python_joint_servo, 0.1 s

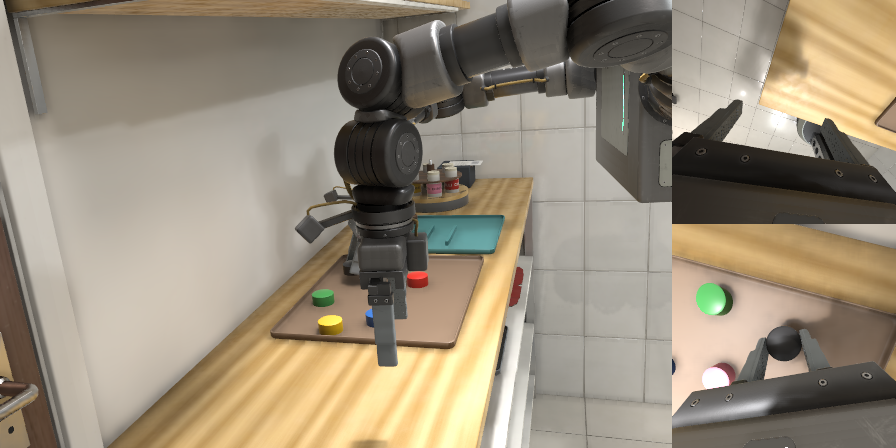R joints 87 12 -105 77 -60 -14 134, 645 -79 44, 33 11 -94, 34 -94 1, 44. L joints 130 59 -143 93 -72 19 117, 480 541 181, 0 0 -100, 0 -100 0, 110. Torso joints 768. Base. Camera 382 1220 504, 21 -94 -27, -98 -19 -10
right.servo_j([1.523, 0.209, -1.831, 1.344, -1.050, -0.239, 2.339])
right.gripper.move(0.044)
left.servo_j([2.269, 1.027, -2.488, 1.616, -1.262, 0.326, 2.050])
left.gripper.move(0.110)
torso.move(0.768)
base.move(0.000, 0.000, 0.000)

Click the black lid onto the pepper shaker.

right.servo_j([1.575, 0.305, -1.848, 1.450, -1.063, -0.229, 2.395])
right.gripper.move(0.034)
left.servo_j([2.278, 1.025, -2.487, 1.617, -1.270, 0.330, 2.051])
torso.move(0.764)
base.move(0.000, 0.000, -0.001)
